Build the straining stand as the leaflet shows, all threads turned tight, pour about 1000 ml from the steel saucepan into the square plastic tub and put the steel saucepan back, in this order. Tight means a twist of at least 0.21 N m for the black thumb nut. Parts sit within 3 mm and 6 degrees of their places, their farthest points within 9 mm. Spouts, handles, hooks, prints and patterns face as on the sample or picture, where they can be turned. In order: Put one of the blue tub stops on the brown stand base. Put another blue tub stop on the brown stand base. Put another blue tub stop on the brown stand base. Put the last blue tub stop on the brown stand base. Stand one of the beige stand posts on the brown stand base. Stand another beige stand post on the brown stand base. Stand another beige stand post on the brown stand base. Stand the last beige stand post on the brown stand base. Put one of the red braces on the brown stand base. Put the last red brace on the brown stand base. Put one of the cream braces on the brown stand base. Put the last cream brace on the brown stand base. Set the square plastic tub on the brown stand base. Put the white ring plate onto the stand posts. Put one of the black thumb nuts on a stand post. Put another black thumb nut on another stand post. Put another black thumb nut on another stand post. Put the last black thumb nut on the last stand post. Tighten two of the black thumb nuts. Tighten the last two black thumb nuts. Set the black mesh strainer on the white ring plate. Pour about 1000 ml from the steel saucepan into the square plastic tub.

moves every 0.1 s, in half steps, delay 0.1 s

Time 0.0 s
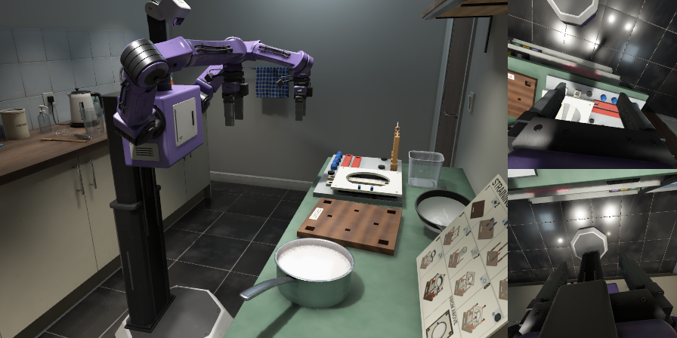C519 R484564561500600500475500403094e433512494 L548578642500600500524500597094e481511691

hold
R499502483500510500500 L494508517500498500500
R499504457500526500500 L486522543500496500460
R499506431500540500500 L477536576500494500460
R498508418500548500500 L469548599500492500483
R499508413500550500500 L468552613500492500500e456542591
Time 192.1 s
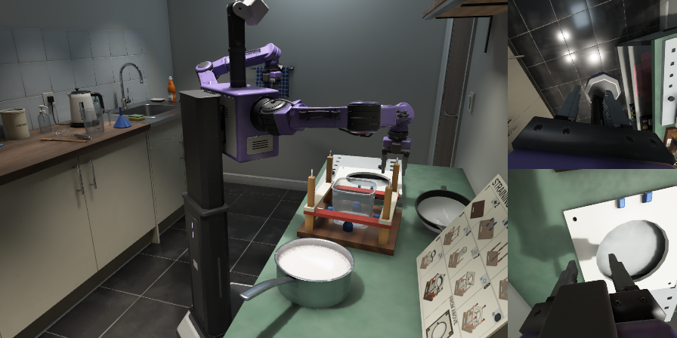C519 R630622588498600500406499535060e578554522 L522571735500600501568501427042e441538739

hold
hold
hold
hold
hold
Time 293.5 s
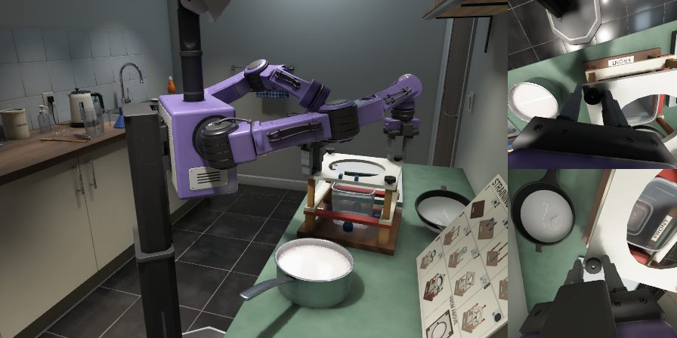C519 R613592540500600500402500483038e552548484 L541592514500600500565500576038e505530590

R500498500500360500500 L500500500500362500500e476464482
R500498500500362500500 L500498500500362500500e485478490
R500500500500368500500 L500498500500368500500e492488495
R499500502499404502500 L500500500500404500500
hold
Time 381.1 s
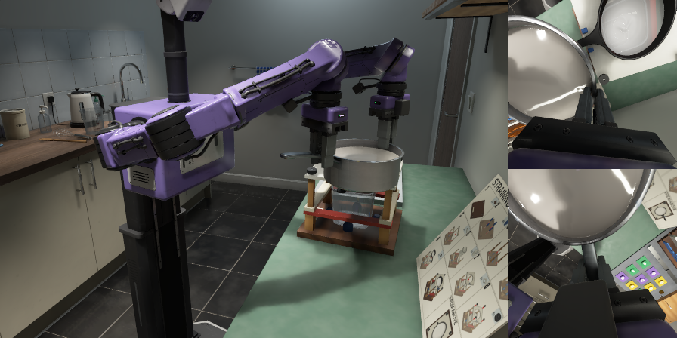C519 R538566456500600501556501417023e463540430 L584566488500600500582500557010e541527559

R540492583498506499500 L549490575501508498500
R540494583498508499500 L549492575501508498500
R538496581 L548496574501508498500e518512542
R536500580498506499500 L546498572501508498500
R536504580498506499500 L546502570
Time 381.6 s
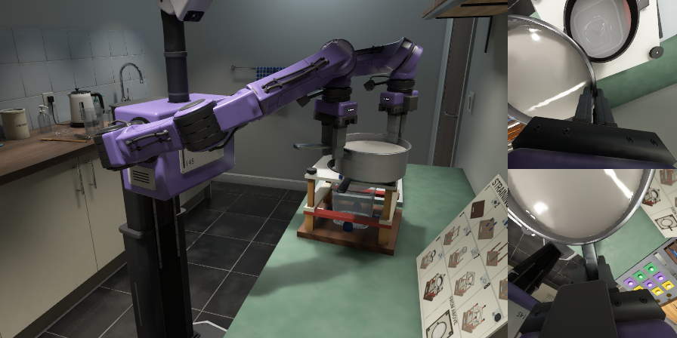C519 R546567471500600501553501415023e473540442 L594567501500600500585500553010e544527568

R534506577498506499500 L545504567501508498500
R533506571498506499500 L541506562
R525506561498506499500 L534504555500506500500
R520504551 L526502545
R512500534 L517498532501504498500
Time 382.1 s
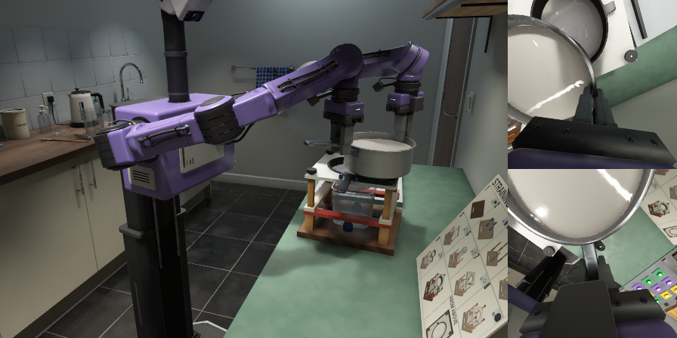C519 R555570488500600501549501413023e481540457 L605570515500600500587500549010e547530575

R504496519499502497500 L509494520
hold
L497490505
R493490500
hold
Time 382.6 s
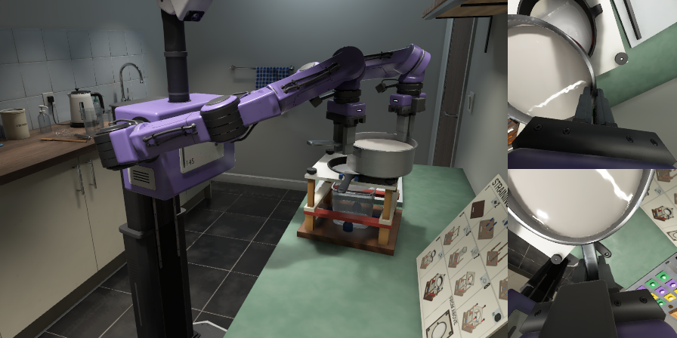C519 R558571492500600501547501412023e482541462 L607571519501600500588500547010e548531578

hold
hold
hold
hold
hold
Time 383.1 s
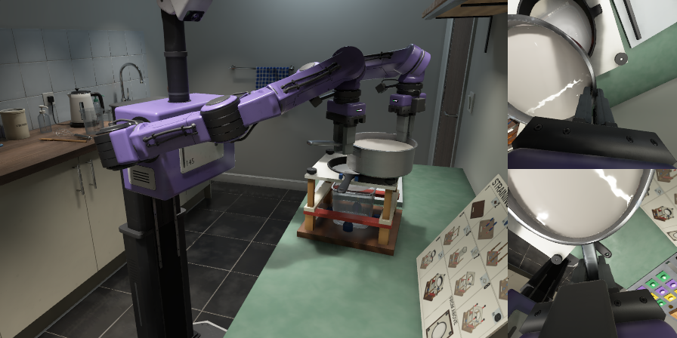C519 R558571493501600501547501412023e482541462 L608571520501600500588500547010e548531578

L496488502
hold
hold
R492490497497500498500
R492488497 L496486502498500499500
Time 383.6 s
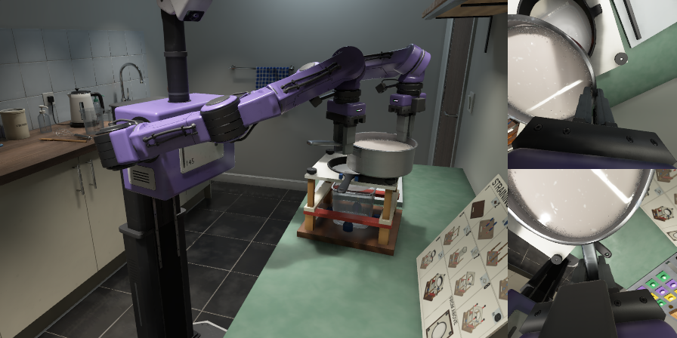C519 R558571493501600501547501412023e482541462 L608571519501600500588500547010e548531578

R492488497494500498500 L496486502497500498500
R492486497492500497500 L496484502495500497500
R492488497492500497500 L496486502494500494500
R492488497492500495500 L496484502494500494500
R492488497492500495500 L496484502494500494500
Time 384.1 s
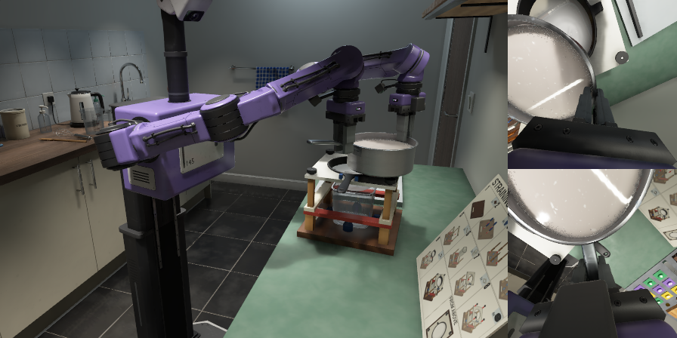C519 R558570492502600499548498412023e482540462 L608571519501600498588500547010e548531580

R491488499492500495500 L496484502493502496500
R491488499492500497500 L496486502493502496500
R493488500492500497500 L495488504493500496500
R493490500492500497500 L495488504493500496500
R491490499491502496500 L496488502493500496500
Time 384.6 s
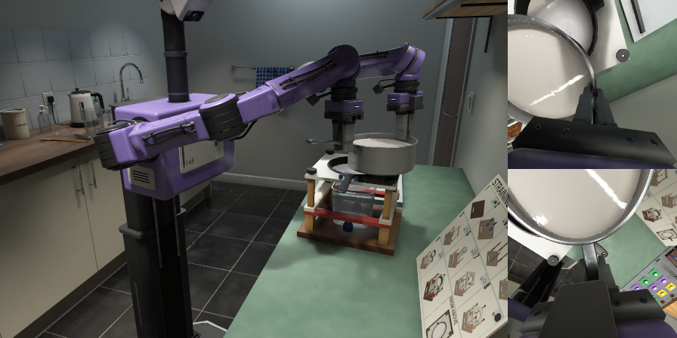C519 R558570492505600493548492412023e482540462 L608570519505600492588500548010e548531584

R491492499492502495500 L494486501494502494500
R492490497492502495500 L494486501493502496500
R492490497492500495500 L494488501494500494500e503508518
R492490497491500496500 L496488502493500496500e503510518
R493490500491502496500 L496488502493500496500e501508517
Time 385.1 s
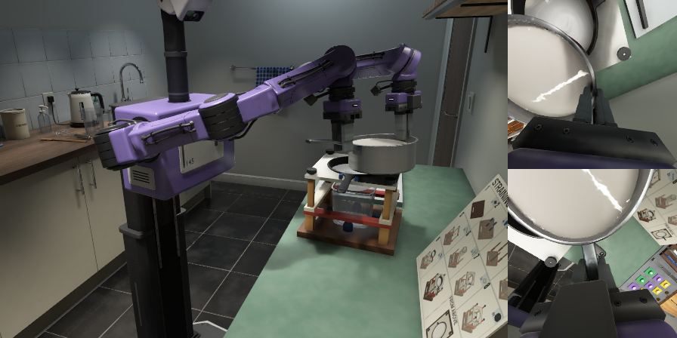C519 R558570492508599488547486413023e482539461 L608570519507599487588499548010e548531588

R493490500491502496500 L496488502493500496500e499504516
R493490500492502495500 L496488502493500496500e498502518
R491490499492502495500 L494486501494500494500e496498517
R491490499492500495500 L495486504493500496500
R491490499492500495500 L495486504493500496500
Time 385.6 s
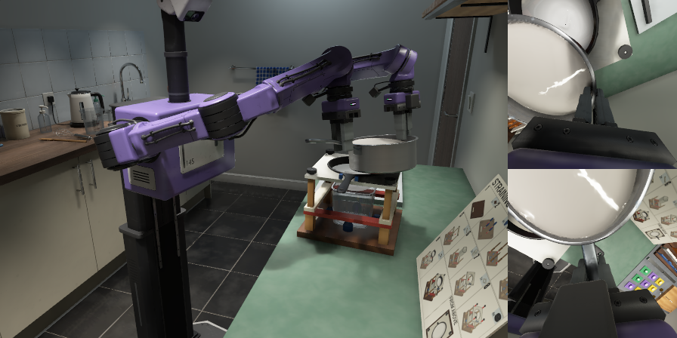C519 R558570492510598483547480414023e481539461 L608570519510598483588500547010e548533591

R493488500491500496500 L495484504493500496500
R493486500491502496500 L496484502492500495500
R493486500491502496500 L496482502493500493500
R493486496491502496500 L498482499493500493500
R494486494492502495500 L498482496494500494500
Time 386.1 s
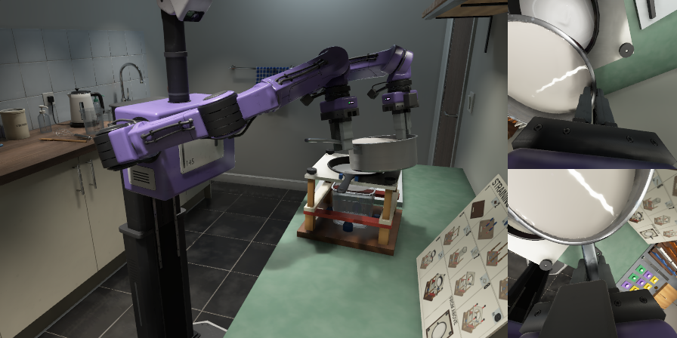C519 R558569492513597478546475415023e481538462 L608569519512597477588500547010e548534595

R497486491492502495500 L500484493493500496500
R498486489492502495500 L500484493493500496500
R498486489491500496500 L501484491493500496500
R498486489492500495500 L502484494492500495500
R497486491492502495500 L502484494
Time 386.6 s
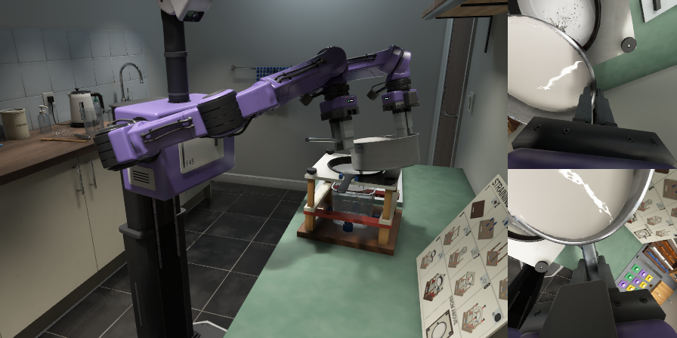C519 R559569491515595473545469416023e481537462 L608569518515595473588500547010e548534596

R495488492493502496500 L500484496494500494500
R494488494493502496500 L499484497494500494500
R493488496493500496500 L498484499494500494500
R492486497492500497500 L497484501493500496500
R494486498493502496500 L496484502493500496500
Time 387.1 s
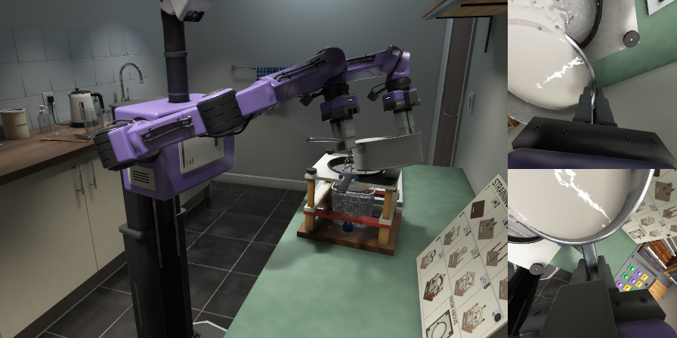C519 R559568489518594469544465418023e481537462 L609568516517594469588500547010e548535597

R493488500493502496500 L496486502493500496500
R493490500493502496500 L496486502494500494500
R491490499493502496500
R494488498 L496486502496500495500
R494488498493500496500 L496486502495500497500
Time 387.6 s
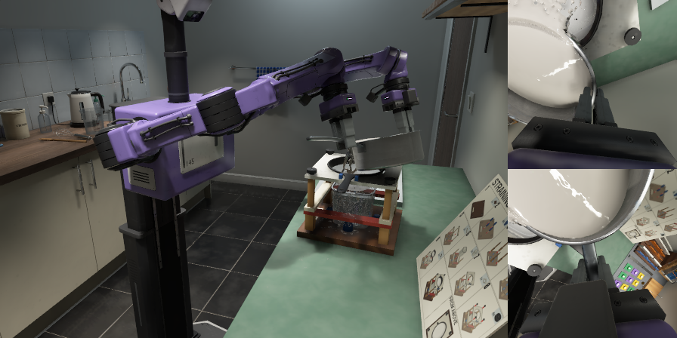C519 R559567489520592466544461419023e480536462 L609567516519592465588500547010e548535600

R494488498 L496486502493500496500
R493488500493502496500 L496486502
R493488500493502496500 L496486502493500496500
R493488500493502496500 L496486502
L496486502496498495500
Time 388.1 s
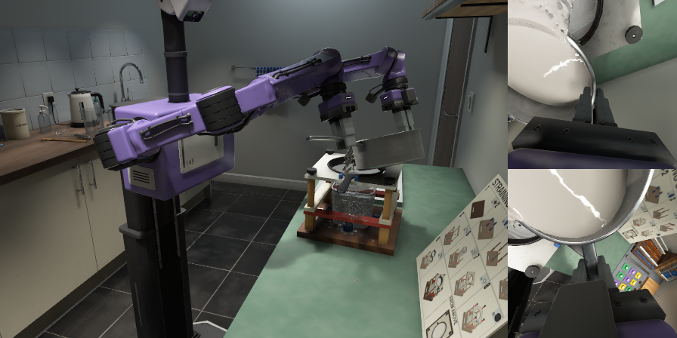C519 R559567489521590463543457420023e480536462 L609567516520590462588500547010e547536602

R491490499495502497500e500500500 L496486502496500495500
R491490499493502496500 L496486502496500495500
L496488502493500496500
R493490500492500497500 L495488504
R492490502 L496488507493498496500
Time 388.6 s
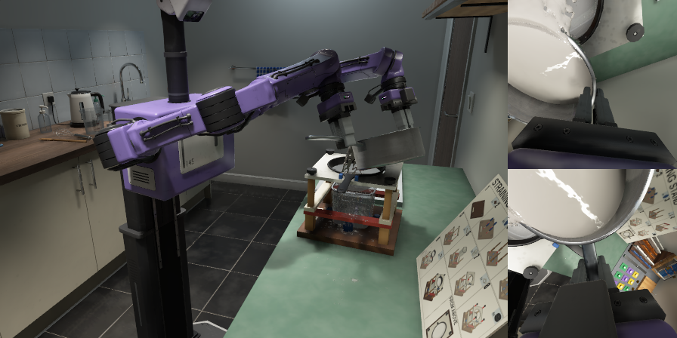C519 R559567489523589460542454422023e480536462 L609566516522589460588499547010e547536604

R492488502493502496500
R491490503493502496500 L494486506496500495500
R492490502493502496500 L495486504496500495500
R492490502 L495488504495500497500
R492490502493502496500 L495488504493500496500
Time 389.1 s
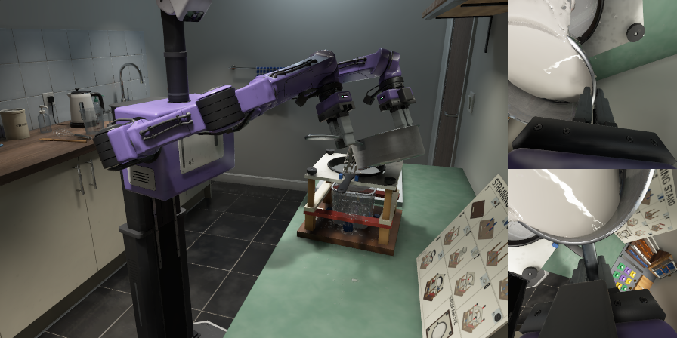C519 R559566490524587457541451423023e480535462 L609566517524587457588499547010e546537606

hold
R491490503493502496500 L496488507493500496500
hold
R492490505493502496500 L496488507493498496500
R492492502493502496500
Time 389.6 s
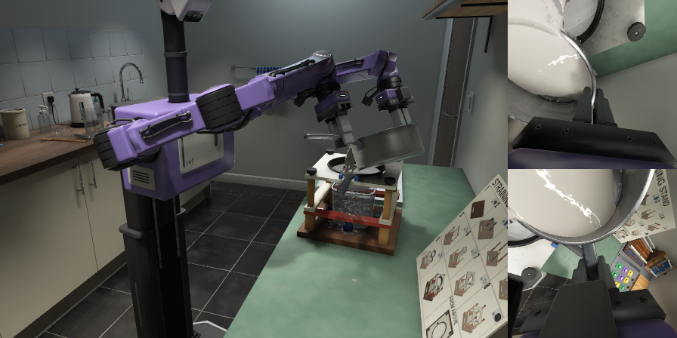C519 R558566490526585454540448425023e480535463 L608566517525585454588499547010e546538609

R492492502493502496500 L496490507493498496500
R492490502493502496500 L494490506493500496500
R491490503493502496500 L494490506493500496500
R491490503493502496500 L494488506493500496500
R491492503493502496500 L496490507493500496500
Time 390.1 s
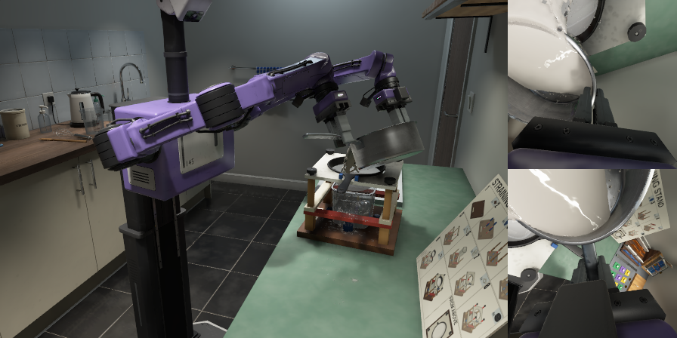C519 R558565491528583451539444427023e480534464 L608565518527583451588499547010e545540612

R493492503493502496500 L496490507493500496500
R492492502493502496500 L497490505493500496500
R492492502493502496500 L497490505493500496500
R492492502493502496500
L495492504
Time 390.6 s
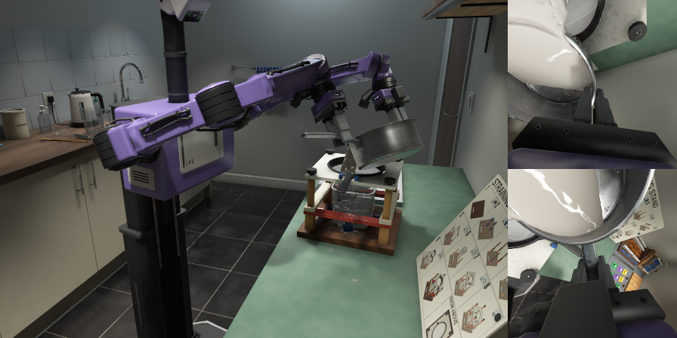C519 R558565492529580448538441429023e480533464 L608565519529580448588499547010e544541614

hold
hold
hold
L498492503499500497500
R493494500495502497500 L497492505497500498500
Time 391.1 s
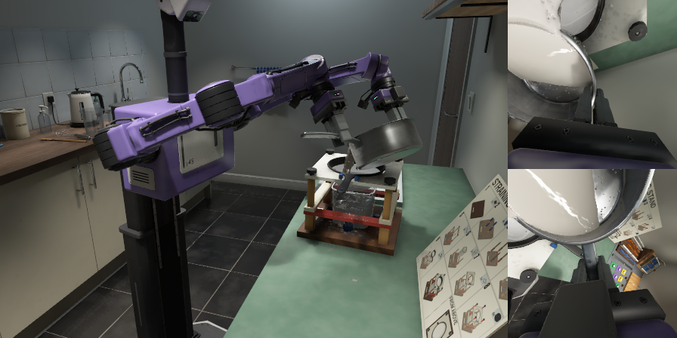C519 R557565492530579447537439430023e480533465 L607565519529579446588499547010e544541615

R493492503493502496500 L497492505493500496500
R491492503489502495500 L496492507492500495500
R492492505489502495500 L496492507490500494500
R491492503489502495500 L496492507490498494500
R491494503490500494500 L496492507490498494500
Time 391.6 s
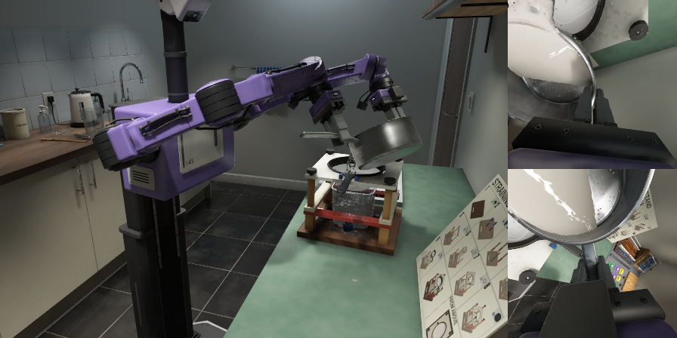C519 R557565493532576444536436433023e480532465 L607564520531576443588499547010e543543618

R491494503490502494500 L494492506490500494500
R492494505490502494500 L496492507490500494500
R492492505487502494500 L496492507490500494500
R492492505487500494500 L496492507490500494500
R492494505488500492500 L496494507490498494500
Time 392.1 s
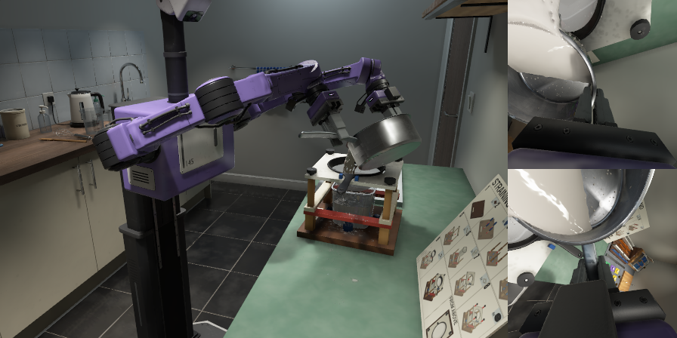C519 R557564494534571439534430437023e480531467 L607564521534571438588499547010e541545622

R491494503490502494500 L496492507490500494500
R491494503490502494500 L497494505490500494500
R492494502490502494500 L497492505492500495500
R492494505 L496494507493498496500
R491494506 L494494510
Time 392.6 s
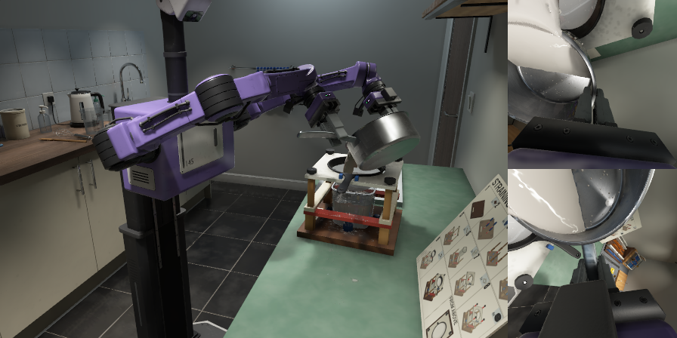C519 R556564495537566434531425442023e479530469 L606564521536565433588499547010e540548625

R489494510 L492494512
R489494510500502500500 L492494512500500500500
R491496506511502505500 L495496508513500506500
R494498501525502513500 L498498503526500515500
R496502495536500518500 L500502500537498519500e530464443
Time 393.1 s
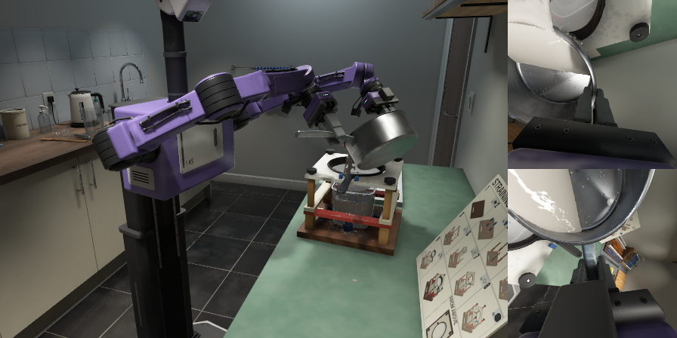C519 R555564497537566434531425442023e479530470 L605564523536565434588499547010e539548627

R498504492541500522500 L500504496542498520500
R497506491541502522500 L502506494540498519500
R498508492539502520500 L502506494540500519500
R498508492537502519500 L503508495537500519500
R498510492536502518500 L503510495537498519500
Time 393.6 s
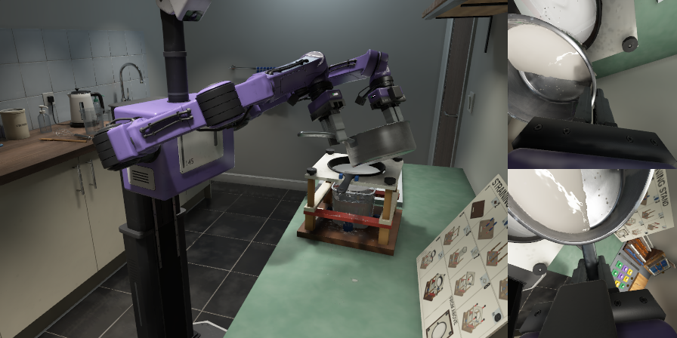C519 R555566496527584453540446426023e480534465 L605565523526584452588499547010e544540614

R498512492534502517500 L502510494534498517500
R498512492534502517500 L500510496534498514500
R496508495531502518500 L501506498532500513500
R497502498530502517500 L500502500530500512500
R496500500526502515500 L499500502527500513500
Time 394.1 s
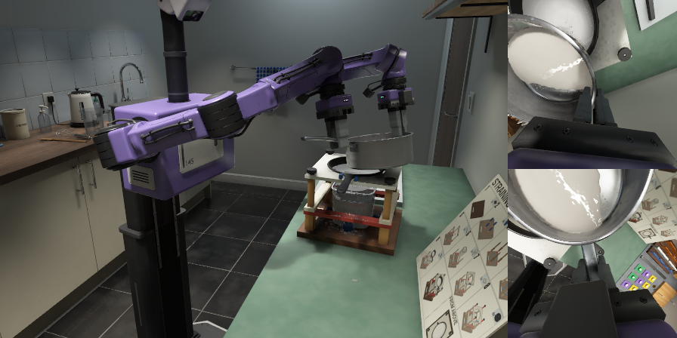C519 R556569495513597478547475415023e481539462 L606568522512597478588500547010e547533598

R496500500525502513500 L499500502526500512500
R494502498521502511500 L498502503524500511500
R494502498517502511500 L498502503521500509500
R494500498512502508500
hold
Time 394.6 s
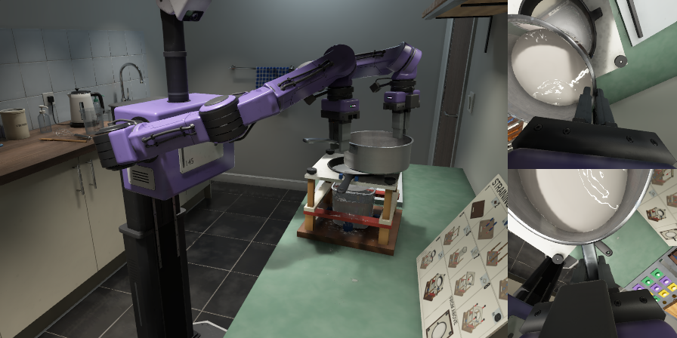C519 R556570495504600496548494413023e482541462 L606570522503600495588500547010e548531585

L498498503503500499500
hold
L499496502
hold
hold
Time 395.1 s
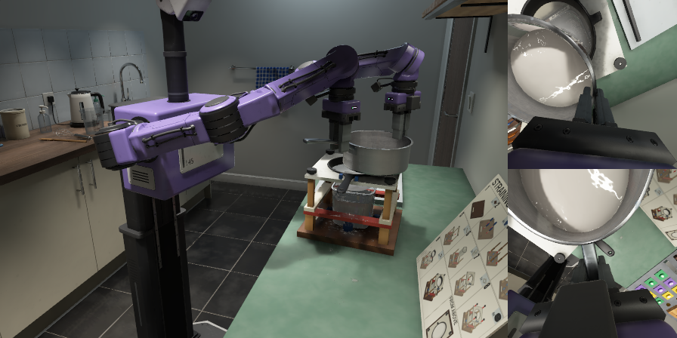C519 R556570495502600498548498412023e482542462 L606570522502600498588500547010e548531583

hold
hold
hold
hold
hold
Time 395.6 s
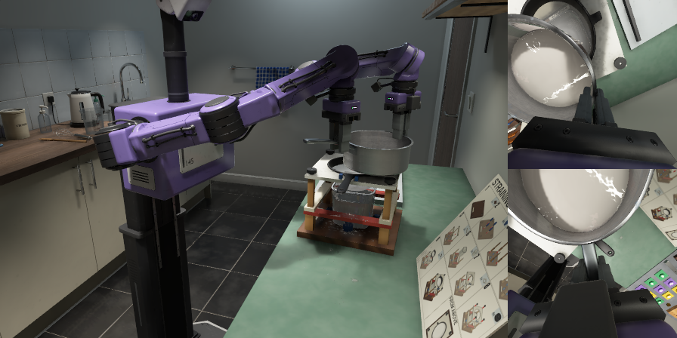C519 R556570495502600498548498412023e482542462 L606570522502600498588500547010e548531583

hold
hold
hold
hold
hold
